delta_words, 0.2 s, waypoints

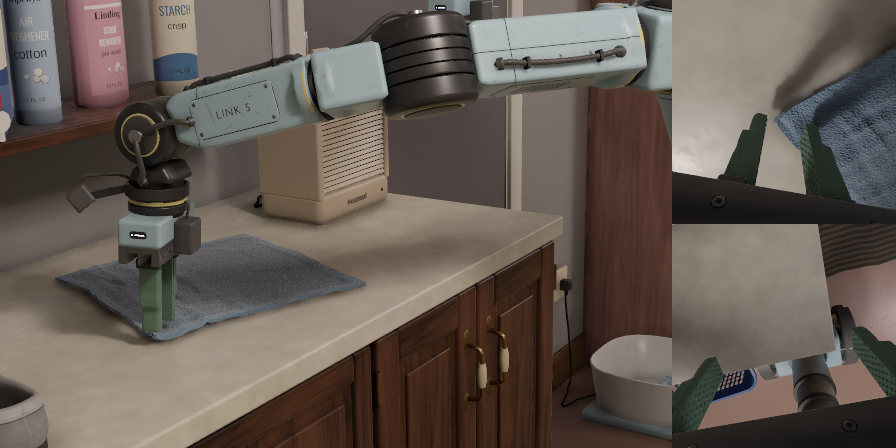R 177 238 1661, 0 100 0, 59 0 80, 110. L -213 422 1177, -7 100 -1, 22 3 98, 30. Camera 1294, -1 27 96, 100 4 0

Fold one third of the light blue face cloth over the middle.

L left 3 up 8 away 4 cw 8
